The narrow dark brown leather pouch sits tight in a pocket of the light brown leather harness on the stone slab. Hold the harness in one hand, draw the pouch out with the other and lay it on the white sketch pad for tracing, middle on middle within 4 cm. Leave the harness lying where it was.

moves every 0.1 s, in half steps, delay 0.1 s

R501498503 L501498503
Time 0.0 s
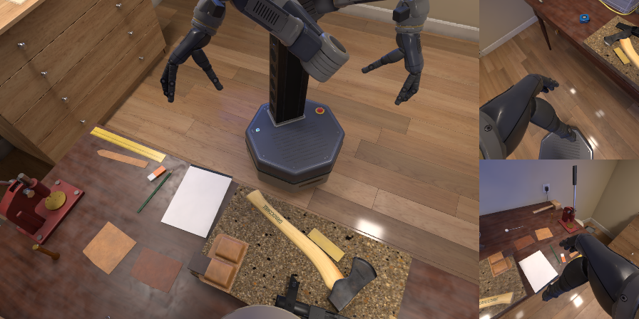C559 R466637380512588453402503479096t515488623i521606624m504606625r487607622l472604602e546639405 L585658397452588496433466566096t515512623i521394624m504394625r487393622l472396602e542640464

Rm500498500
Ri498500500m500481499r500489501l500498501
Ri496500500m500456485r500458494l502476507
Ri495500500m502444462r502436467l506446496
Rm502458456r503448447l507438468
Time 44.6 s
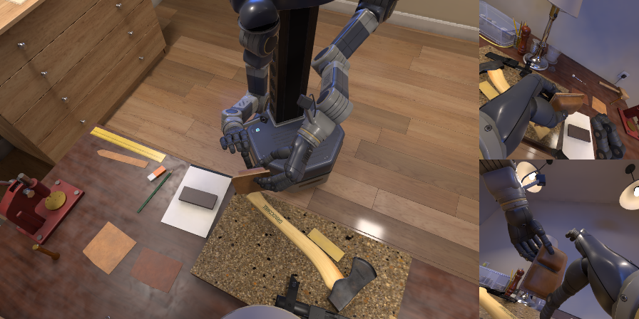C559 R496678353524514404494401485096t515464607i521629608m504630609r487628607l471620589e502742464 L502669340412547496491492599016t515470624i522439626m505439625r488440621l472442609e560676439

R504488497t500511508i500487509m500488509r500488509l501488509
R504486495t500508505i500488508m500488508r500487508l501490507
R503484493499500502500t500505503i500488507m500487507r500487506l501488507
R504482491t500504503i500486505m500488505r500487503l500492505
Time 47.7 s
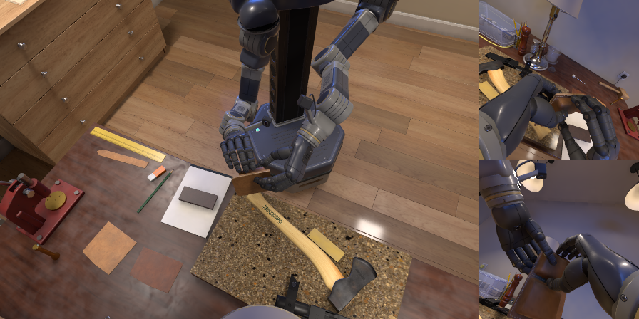C559 R497670343524514404496401485057t515511625i521582625m504583625r487584622l472586609e491740453 L503669340412547495491492599016t515471624i522439626m504439625r488440621l472442609e561676439

R503502499500500500500t500509499i500495500m500498500r500494500l500494500
Rt500515498i500493499m500498499
Rt500515498m500497499
Rt500516498i500491499m500494499l500497500
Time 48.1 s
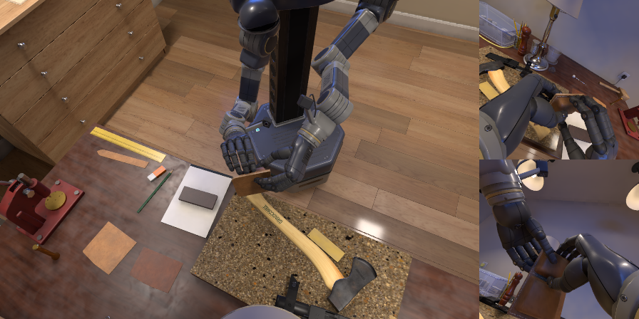C559 R497671342523515404496401484051t516514624i521580625m504581625r487580622l472579609e491740453 L503669340412547495490492599016t514471624i522439626m504439625r488440621l472442609e561676439

hold
hold
Rr500497500
hold
Lt499472489l501501500
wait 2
Lt499485496i499508498m500502500r500503499l500501500
Lt500501500i500501500m500501500r500501500
Lt500502500i500499500m500499500r500499500l500499500
Lt500502500i500497500m500497500r500497500l500497500
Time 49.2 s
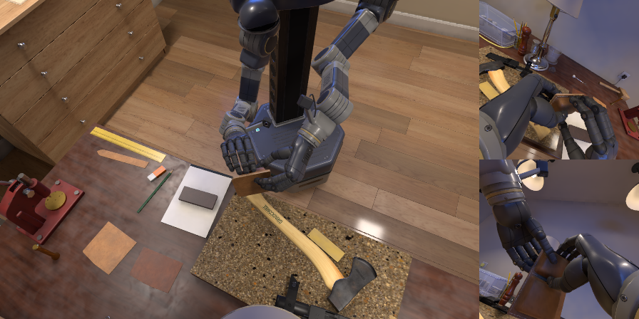C559 R497671342523515404496401484051t516514625i521579625m504580625r487579622l472577609e491740453 L503669340412547495490492599018t515471625i521439626m504438626r487440622l472441609e561676439

Lt500503500i500496500m500496500r500496500l501497500
Lt500506499i500491499m500492499r500494499l501491500
Lt500509500i500486499m500488500r500489500l501487500
Li500490499m500490500r500488500
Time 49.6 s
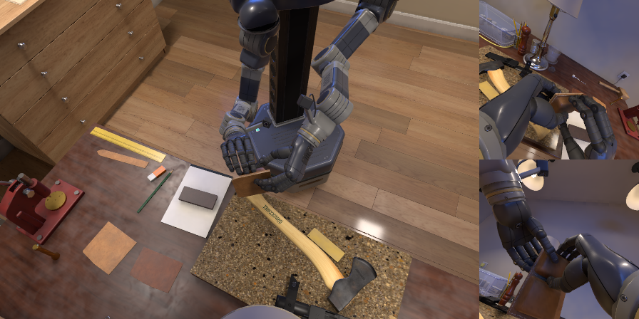C559 R497671342523515404496401484051t516514625i521579625m504580625r487579622l472577609e491740453 L502669340412547496491492599026t515475625i522434626m504434625r487436622l473437609e560676439

Li500495500m500495500l499490500
Lt500501500
Li499501500r500499500
hold
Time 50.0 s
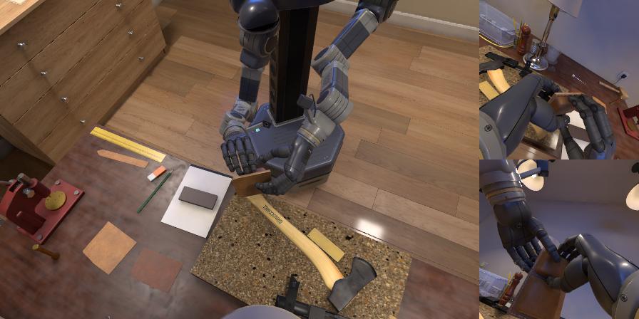C559 R497671342523515404496401484051t516514625i521579625m504580625r487579622l472577609e491740453 L502669340412547496491492599043t514482625i522424625m504425625r487424622l472423609e560676439

hold
hold
R488496501 L520490505
R473496496i499492499r501496499 L541478506
R461496488506502501500 L560468508
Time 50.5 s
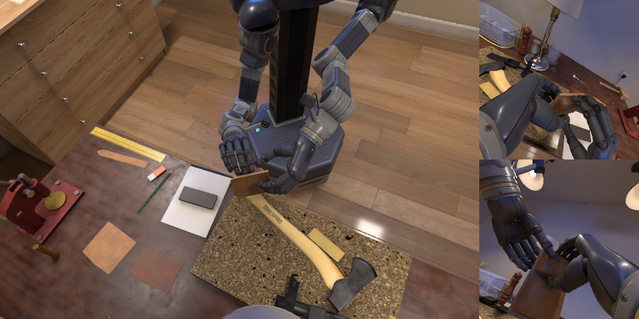C559 R495670342523514404496401484051t516513625i521579625m504580625r487579622l472577609e490739453 L505668340412547496491492599042t514482624i521424625m504425625r487424622l472423609e561676439

R458500480513504500500 L571462513
R470502475522506499500 L577460529
R486504469529506498500 L576462545
R491506467532508497500 L568468554e492510507
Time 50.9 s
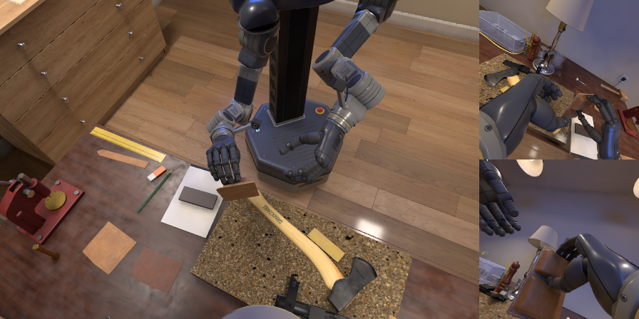C559 R488672336521527406495404471051t516513625i521579625m504580625r488578621l472577609e485737448 L521660344412546495490492599042t514482624i521424625m504425625r487424622l472422609e562678439

R492508465535510496500 L557474558e489508510
R490506464535510496500 L546480553e492508507
R490506464534510498500 L537484544
R490508464536510499500 L530488534
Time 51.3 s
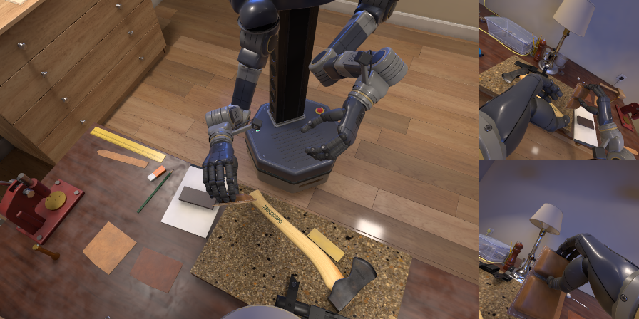C559 R485675328516550415490415448051t516513625i521579625m504580625r488578621l472577609e483732436 L533655355412546495490492599042t514482624i521424625m504425625r487424622l472422609e559681441

R490508464536510499500 L522490528
R491506463534510498500e479450446 L512494517
R493506463534508498500 L504496506
R493508463534508498500
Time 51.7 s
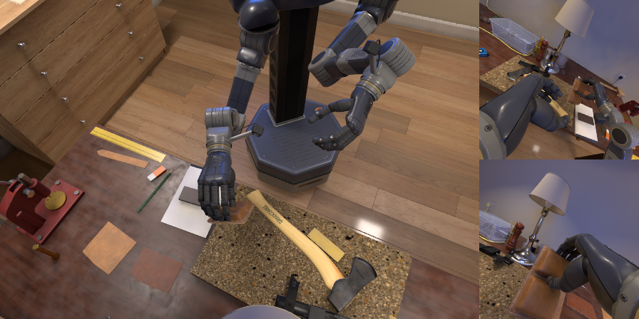C559 R483678320511571431484433428051t516513625i521579625m504580625r488578621l472577609e479722423 L537653360412547495491492599042t514482624i521424625m504425625r487424622l472422609e559682441

R491512463534510498500
R491516463533510500500
R491524463533508500500
R492530461534508498500
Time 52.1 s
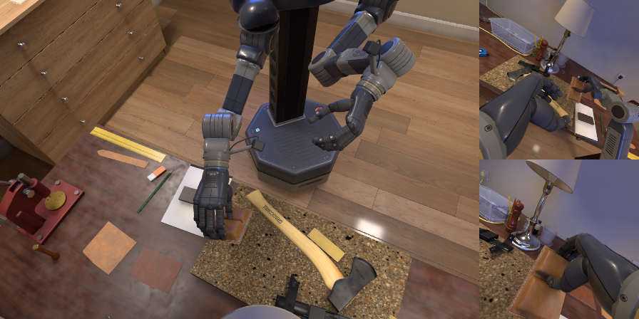C559 R480682312509587452478454414051t516513625i521579625m504580625r488578621l472577609e476710412 L537653360412547496491492599042t514482624i521424625m504425625r487424622l472422609e559681441

R492532461534508498500
R492534461534508498500t499516497r500498500
R491536463534510498500
R491534463531510499500
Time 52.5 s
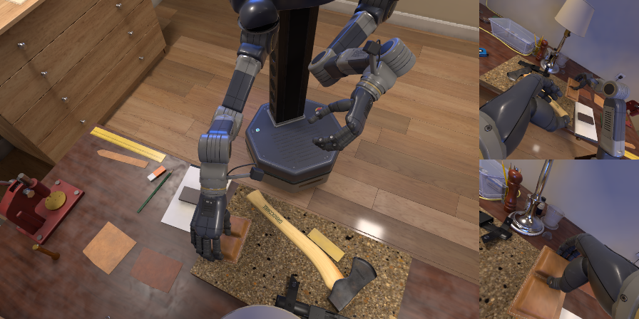C559 R478691304509597477471480406051t516514624i521579625m504580625r488579622l472577609e478696403 L537653360412547496491492599042t514482624i521424625m504425625r487424622l472422609e559681441

R493532463529508498500
R492536470527506499500
R493540477520506500500
R497542488511504501500
